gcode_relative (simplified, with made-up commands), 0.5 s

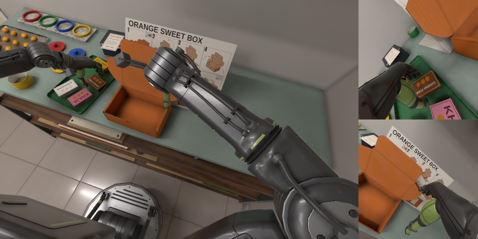R 497 -164 1088, 1 1 -100, 100 -1 1, 96, tips 15 -13 123, 21 105 124, 4 107 125, -12 107 122, -28 101 104. L 583 235 894, 0 0 -100, -93 37 0, 67, tips 15 -6 125, 21 -88 126, 4 -88 125, -12 -89 121, -28 -90 109. Base. Camera 184 -249 1510, 46 7 -89, 28 -96 6

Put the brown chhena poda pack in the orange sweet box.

T2 G91 G1 X6.5 Y-2.2 Z-8.7 A0.0 B0.0 C0.0 S67.8
